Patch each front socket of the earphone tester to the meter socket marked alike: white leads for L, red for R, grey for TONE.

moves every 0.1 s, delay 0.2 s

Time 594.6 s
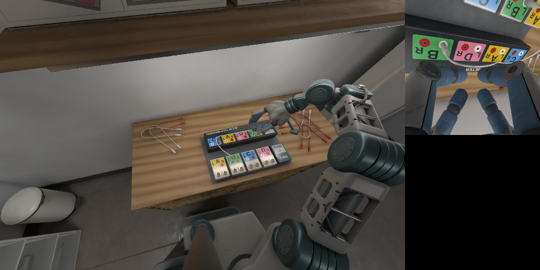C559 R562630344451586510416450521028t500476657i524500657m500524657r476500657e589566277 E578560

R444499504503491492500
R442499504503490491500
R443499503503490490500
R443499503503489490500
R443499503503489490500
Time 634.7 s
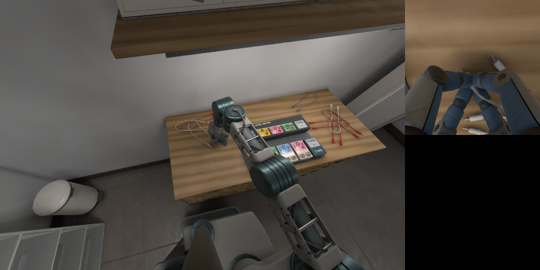C559 R520662340500600500419500559006t500487656i512500658m500512658r489500658e550595274 E578560

R500487499
R499484500
R500483500
R500484500
R500485500
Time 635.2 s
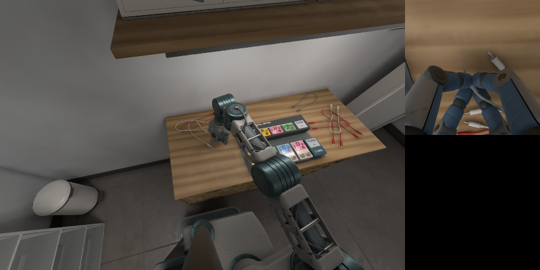C559 R520658339500600500419500559005t500488655i512500658m500512657r489500658e550592274 E578560

R500490500
hold
hold
hold
hold
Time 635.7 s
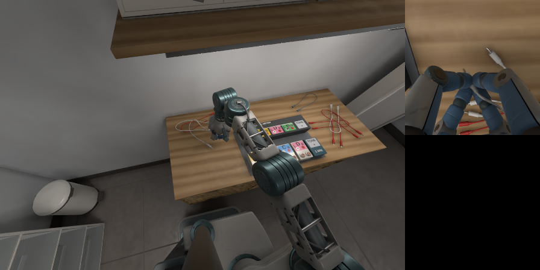C559 R520652339500600500419500559005t500488655i512500658m500512657r489500658e550589274 E578560

hold
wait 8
Re496435504
Re488401510
Re485417508
Re485446502
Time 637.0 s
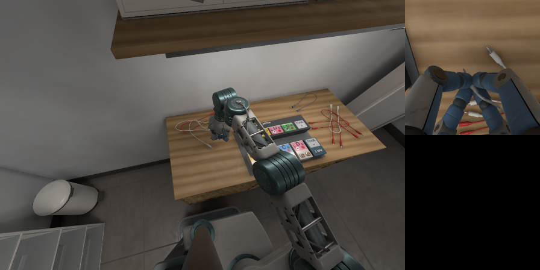C559 R520652340500600500419500559005t500488655i512500658m500512657r489500658e550585275 E578560

Re487467499
Re489483501
Re489489502
Re489490502
Re488491501
